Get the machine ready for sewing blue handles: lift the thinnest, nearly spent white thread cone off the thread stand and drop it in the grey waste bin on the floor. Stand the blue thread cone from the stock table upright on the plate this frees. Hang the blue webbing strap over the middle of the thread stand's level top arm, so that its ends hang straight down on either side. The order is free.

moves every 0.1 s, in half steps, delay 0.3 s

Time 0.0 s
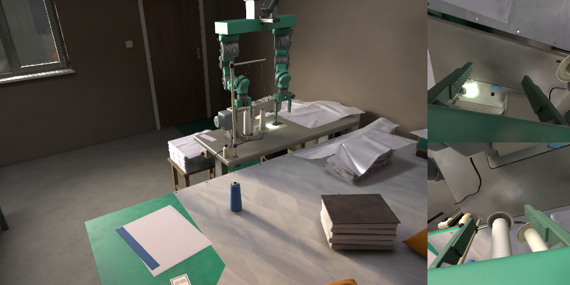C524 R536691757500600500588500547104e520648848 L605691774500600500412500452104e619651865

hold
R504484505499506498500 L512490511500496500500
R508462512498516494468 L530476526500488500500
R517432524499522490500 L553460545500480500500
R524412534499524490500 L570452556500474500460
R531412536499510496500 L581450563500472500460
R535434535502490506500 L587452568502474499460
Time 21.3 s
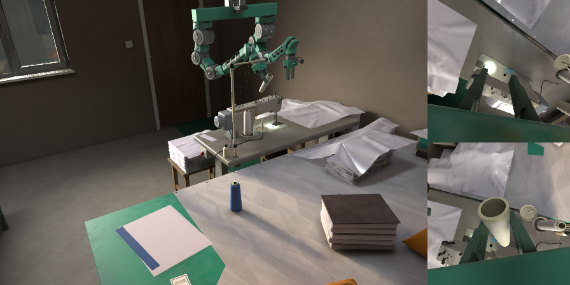C524 R574635771546582467443500418039e482627851 L617642805500600500427500432044e584614887

B486455455
B490467467
B495482482
B498491490
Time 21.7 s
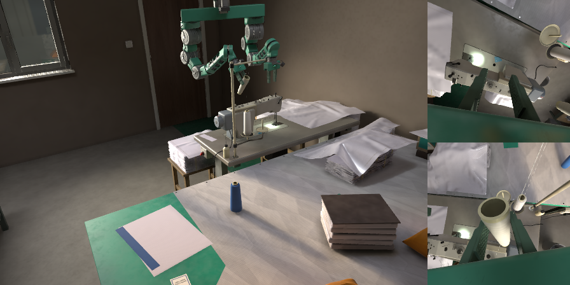C524 R534635769541582461431500428039e456627862 L581643796500600501417500444044e563614882

B500485485
B499469470
B497454457
B496445448
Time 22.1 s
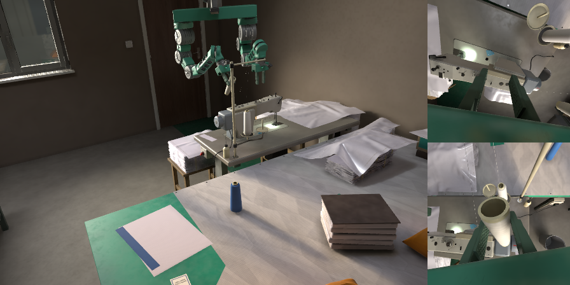C524 R520635769539582458427500432039e448627865 L569642794500600501414501449044e556614880

B496443446
B497447450
B497457460
B498471473
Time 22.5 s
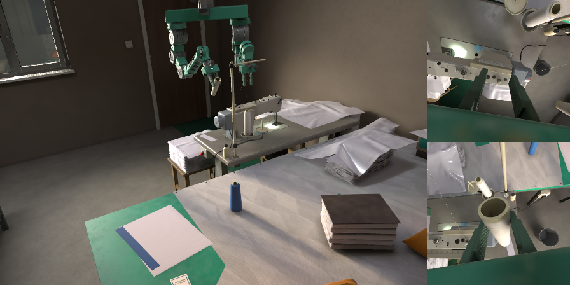C524 R486635769533582454419500442039e426627875 L538642787500600501408500460044e534614874

B500487487
B504499494
B511505492
B519507484
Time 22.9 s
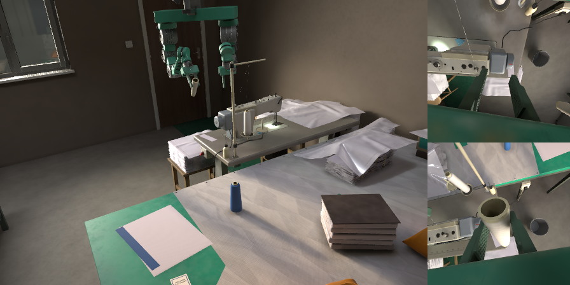C524 R457635773528582451413500451039e412627882 L511643785500600501405500470044e520614872

B528508476
B535508469
B542509463
B549511458
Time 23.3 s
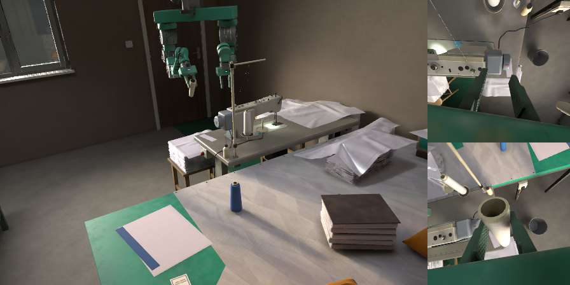C524 R455635767526582450411500454039e412627877 L508643778500600500404500473044e520614862

B555513453
B560514448
B563514445
B567514442
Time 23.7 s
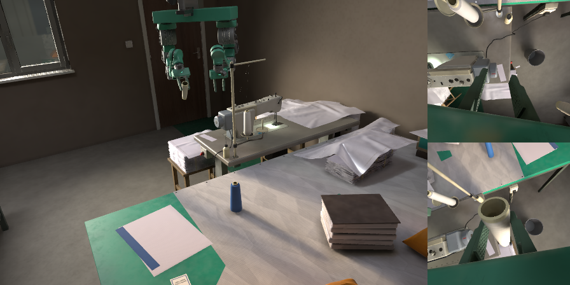C524 R440635749520582447407500464039e411627862 L495643754500600501401500484044e516614835

B569514440
B572515438
B572515438
B571515438
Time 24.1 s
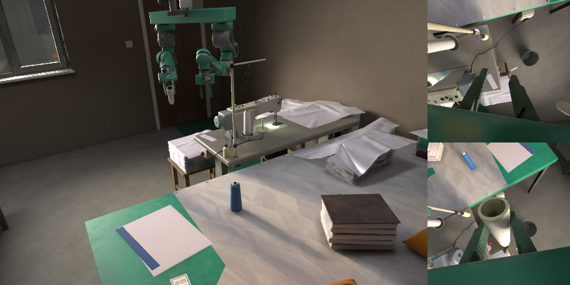C524 R417635727511582444402500480039e406627843 L471643723500600501400500501044e504614798

B569515440
B566515443
B562514446
B558513449
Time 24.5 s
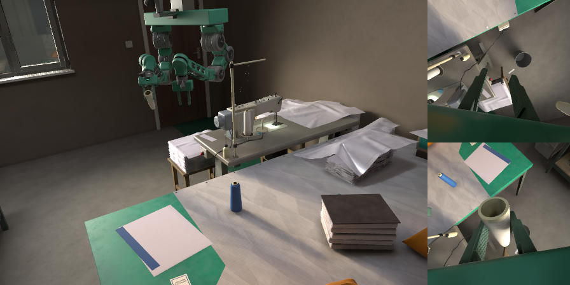C524 R386635707501582443400500498039e397627823 L439642693500600500402500519044e485614761

B554512453
B548511458
B541510464
B533508471
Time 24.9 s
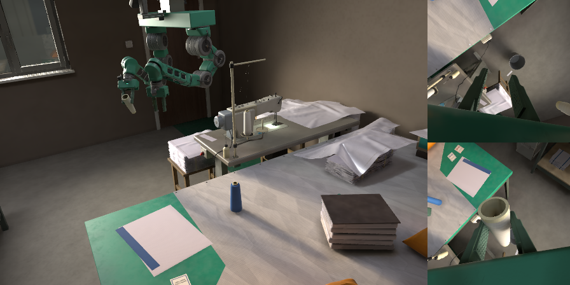C524 R358635695492582444401500514039e387627808 L408642672501600500406500534044e465614733

B526507477
B515505484
B505503491
B499504493
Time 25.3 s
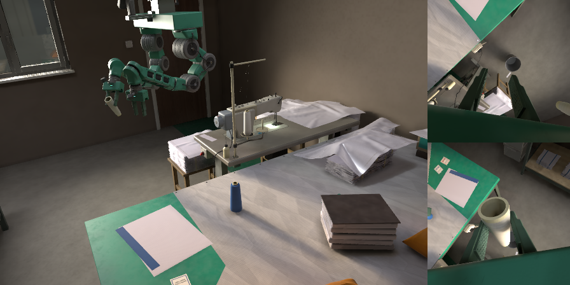C524 R338635689487582445403500523039e380627800 L386642662501600500410500543044e451614719

B498515485
B498531470
B499545455
B500553446
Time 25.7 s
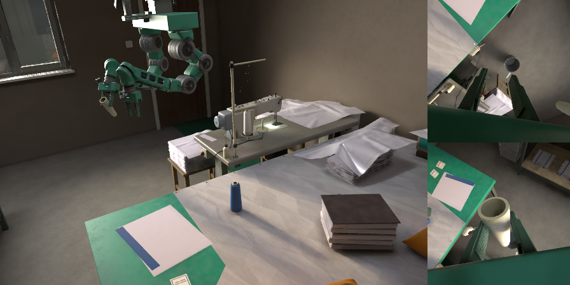C524 R335635690485582446404500527039e381627799 L382643661500600500411500546044e450614715

B500554445
B500549451
B499537464
B499520480
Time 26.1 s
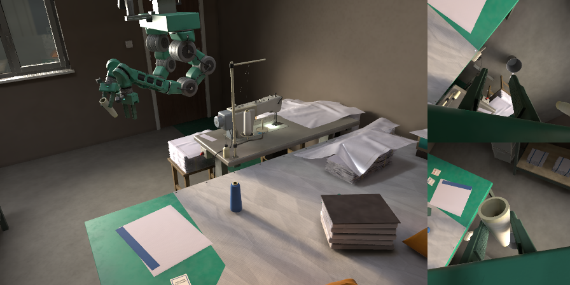C524 R335635685478582448408500539039e397627786 L378643650501600500418500558044e452614693

hold
hold
hold
hold
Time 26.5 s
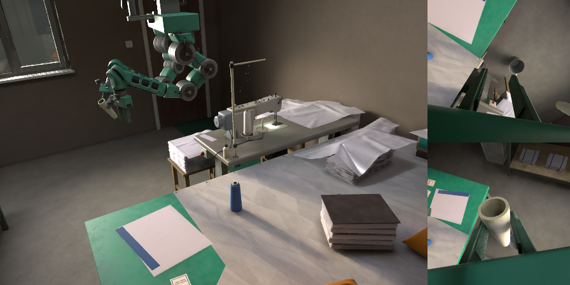C524 R336635681473582450412500547039e404627778 L375642642501600500424500565044e453614682

hold
hold
hold
R500506500e500506500 L500506500e500506500
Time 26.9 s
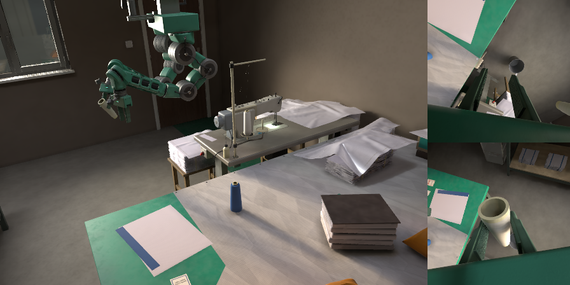C524 R335635682473582450412500547039e403627779 L374642643500600500424500565044e453614683

R500516500e500518500 L500518500e500518500
R500530500e500530500 L500530500e500530500
R500540500e500540500 L500540500e500540500
R500550500e501546502 L500550500e500548500
R500560500e503552503 L500560500e503558501
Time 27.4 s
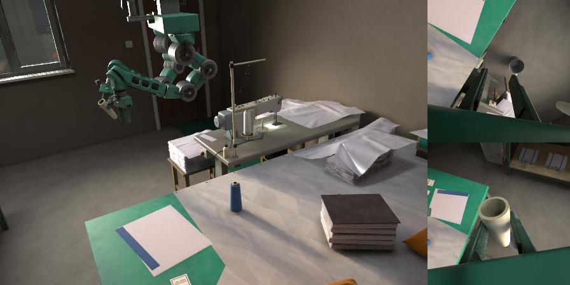C524 R335637682473582450412500547039e404630779 L374645643500600500424500565044e453617682

R500558500e503552503 L500558500e500556500
R500552500e501552502 L500552500e500552500
R500550500e500550500 L500550500e500550500
R500550500e500550500 L500550500e500550500
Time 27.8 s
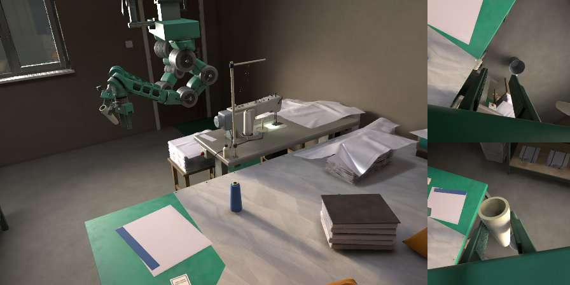C524 R335647681473582450412500547039e404640779 L374655643500600500424500565044e453627682

R500550500e500550500 L500550500e500548500
R500546500e500550500 L500548500e500548500
R500546500e500550500 L502548499e500548500
R500550500e500550500 L500550500e500550500
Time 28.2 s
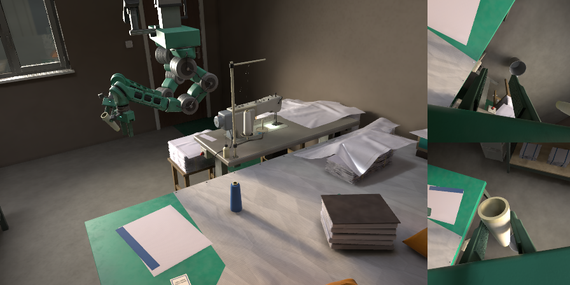C524 R335658682473582450412500547039e404649779 L374665643500600500424500565044e453637682

R500548500e500550500 L500548500e500548500
R500548500e500548500 L500548500e500548500
R500546500e500548500 L500546500e500548500
R500548500e500548500 L500548500e500548500
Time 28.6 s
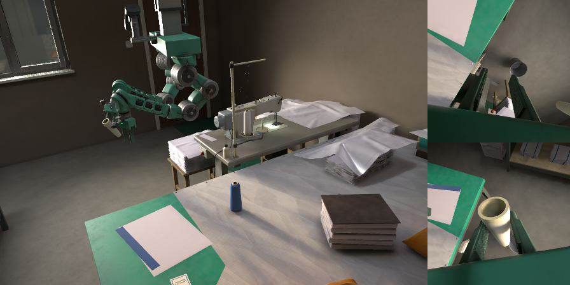C524 R335667681473582450412500547039e404659779 L374675643500600500424500565044e453647682

R500546500e500548500 L500546500e500546500
R500544500e500546500 L500544500e500546500
R500538500e499544498 L500538500e500542500
R500528500e497536497 L500528500e497532499
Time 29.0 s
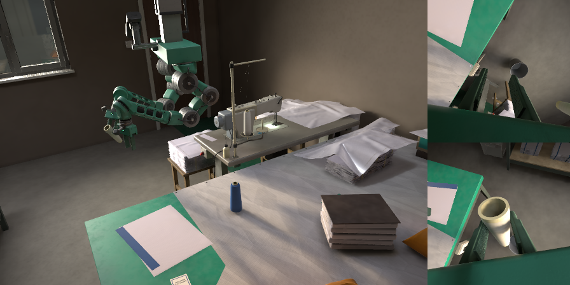C524 R335677682473582450412500547039e404669779 L374684643500600500424500565044e453656682

R500514500e496524495 L500516500
Re499510496
hold
hold
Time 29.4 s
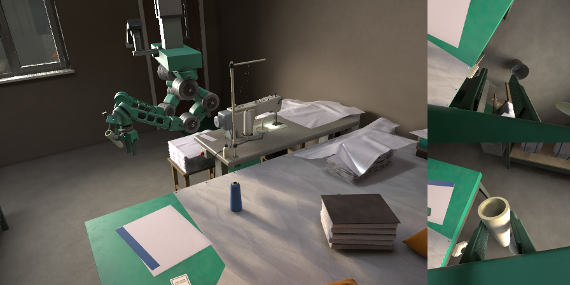C524 R335683682473582450412500547039e403676779 L374691643500600500424500565044e453663682

hold
hold
R503526520500510500500 L505512471
R506552542500522500500 L509522440500502500500
R511580564501532497500 L514536411500504500500
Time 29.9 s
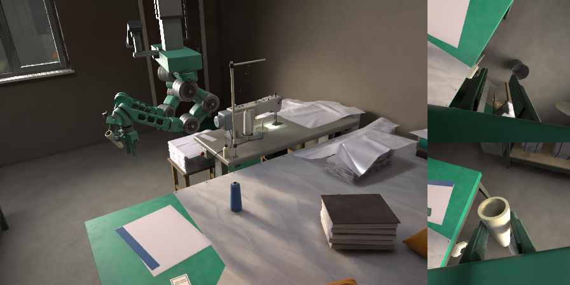C524 R335683682473582450412500547039e403676779 L374691643500600500424500565044e453663682

R512586572501536497500 L516540397500506500500e471516478
R512596578501540497500 L516544387500506500500e471508472
R513596580501540497500e557510574 L517542384e471504465
R514600584502542499500 L517542382498504501500
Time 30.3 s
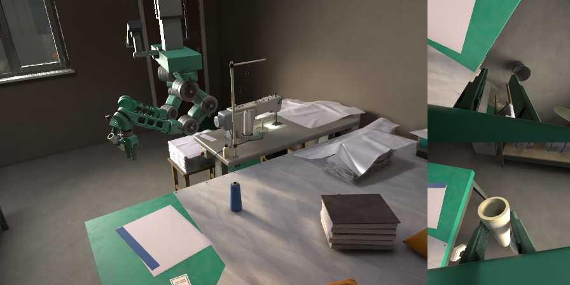C524 R337694690467583455420500560039e412681789 L376696631500600501425500566044e448667679

R513594582502542499500 L517542382496506501500
R513600582501542497500 L517544382498506501500
R515596581501540497500 L517544384498506501500
R515598581501540497500 L516542385
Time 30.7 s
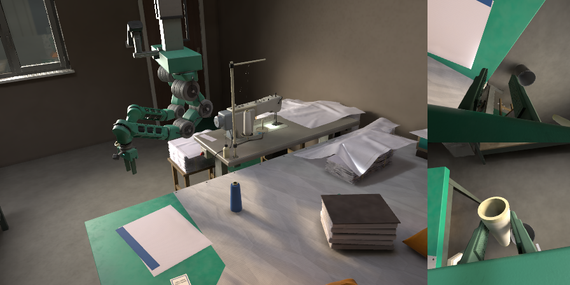C524 R339713706457584466440501580039e422682803 L379704609501600501427500568044e442668671

R515598581502540499500 L516544385498504501500
R516598583502542499500 L517544382498506501500
R517598581501540497500 L517544382496506501500
R516600577499538498500 L517542382496506501500
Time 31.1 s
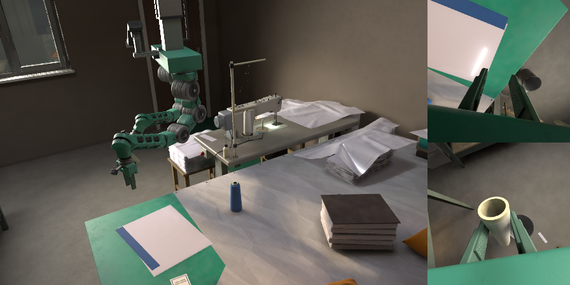C524 R342732723451585480464501593039e429682813 L383713586500600501429499571044e436670658

R514602573499536498500 L516542385
R514608567502534499500 L514542387498504501500
R514612559502530499500 L514540392498506501500
R513614551502526499500 L512532411
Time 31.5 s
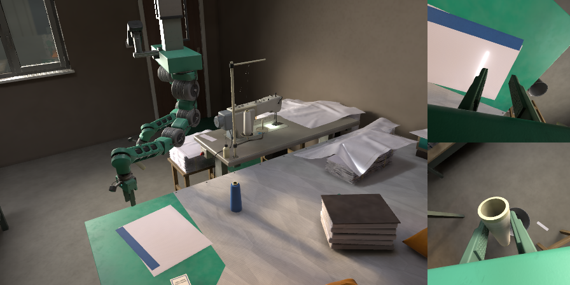C524 R345752738448585494490501599039e433682818 L386721563500600501432499573044e431667643

R511614545499522498500 L510522435
R508616537499518498500 L505514466
R508620531500514500500
R505620521500510500500
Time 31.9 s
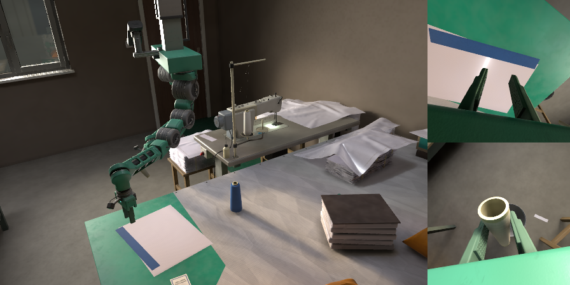C524 R348774749449586505510500600039e432685816 L389728544500600501434499575044e428660628

R505622515500506500500 L498502501
R503622508499504498500
R503620501
R499612498
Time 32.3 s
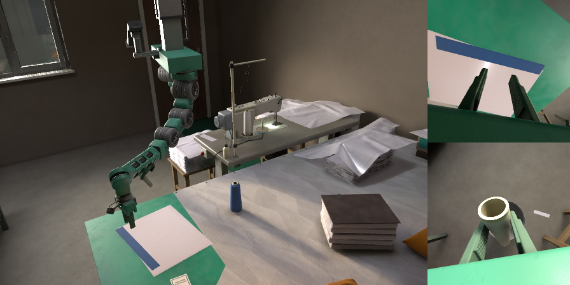C524 R349798755449586510519500598039e427690809 L390730541500600500434500575044e428659627

R500604500500500500500
R500586500
R502566499
R502544499e432484413
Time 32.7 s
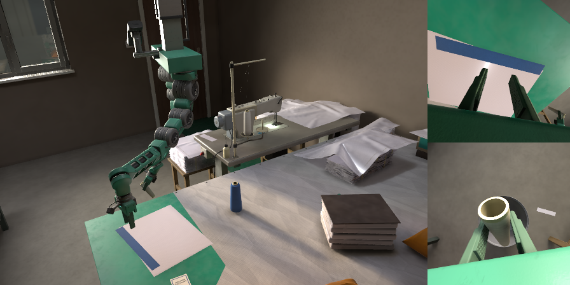C524 R349821756450586510520500598039e415694794 L389730541500600500434500575044e428659627

Re458486445
R503506501 Le500508500
hold
hold
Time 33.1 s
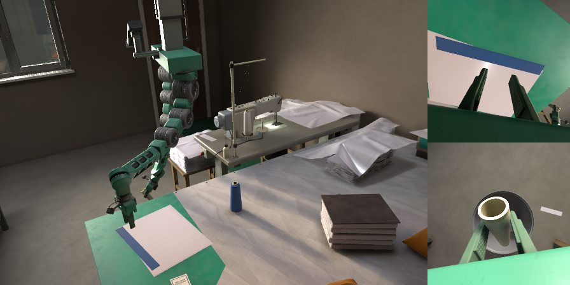C524 R349833756450586510520500598039e403692778 L389730541500600500434500575044e428659627

hold
L499498498
hold
hold
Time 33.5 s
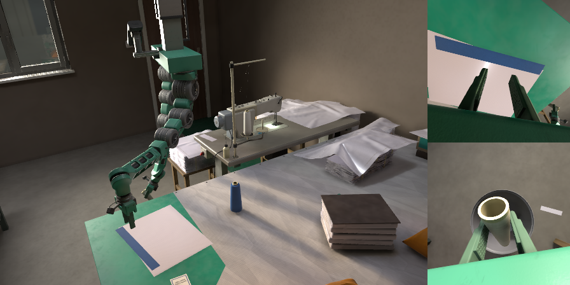C524 R349833756450586510520500598039e403692778 L389730541500600500434500575044e428660627

R499502503e493496492
Re493496492
R497500499
hold
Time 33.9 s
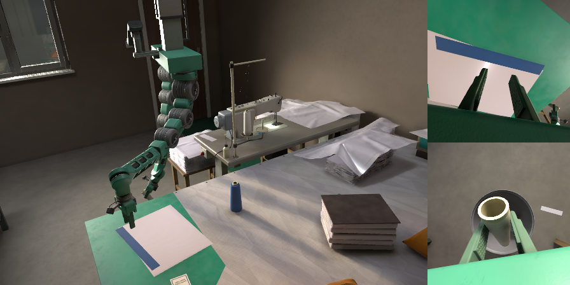C524 R349833756450586510520500598039e403692778 L389730541500600500434500575044e428660627

hold
R501500502500500500530 L499524503
R500500500 L495548504500502500500
L494574506
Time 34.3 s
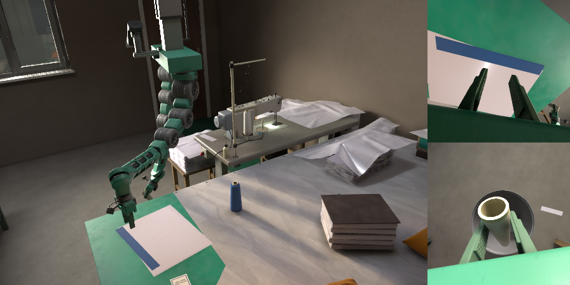C524 R349833756450586510520500598039e402691777 L389730541500600500434500575044e428660627

L494582506
L494586506
L494580506
L495564504
